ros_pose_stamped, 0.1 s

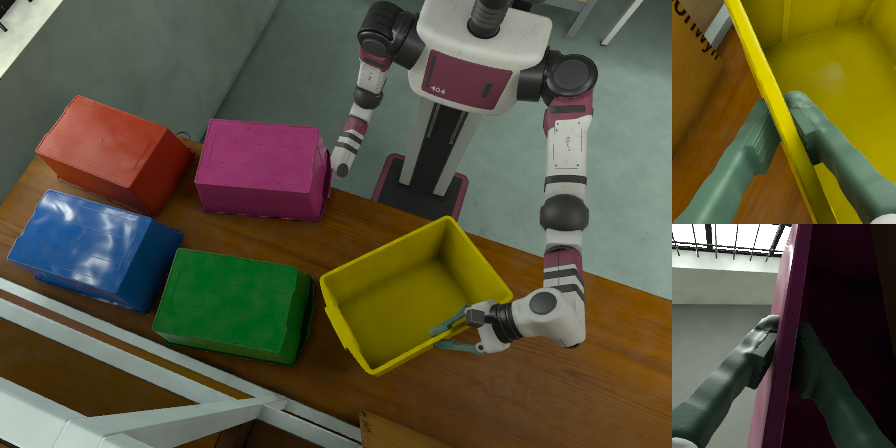R 293 -445 923, 28 -66 70, 95 28 -11, 1. L 670 114 1101, 38 -66 -64, -82 -57 10, 2. Camera 819 -23 1953, -33 -15 -93, -36 93 -2
right_pose: {position: {x: 0.2928, y: -0.4449, z: 0.9230}, orientation: {x: 0.190, y: 0.340, z: -0.568, w: 0.725}}
right_gripper: {position: 0.0011}
left_pose: {position: {x: 0.6701, y: 0.1140, z: 1.1006}, orientation: {x: 0.813, y: -0.402, z: 0.352, w: 0.234}}
left_gripper: {position: 0.0018}

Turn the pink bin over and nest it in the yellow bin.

right_pose: {position: {x: 0.2921, y: -0.4448, z: 0.9237}, orientation: {x: 0.191, y: 0.337, z: -0.568, w: 0.726}}
right_gripper: {position: 0.0003}
left_pose: {position: {x: 0.6718, y: 0.1135, z: 1.0777}, orientation: {x: 0.821, y: -0.397, z: 0.338, w: 0.232}}
left_gripper: {position: 0.0000}
